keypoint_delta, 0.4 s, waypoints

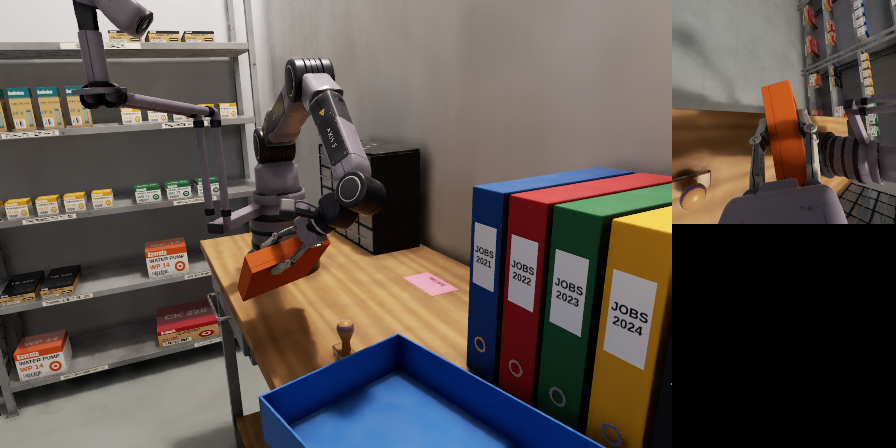R -119 260 738, -75 58 30, -40 -78 48, 33. Camera 455, -1 27 96, 100 5 0

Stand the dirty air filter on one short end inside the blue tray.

R543397460526517428540578395
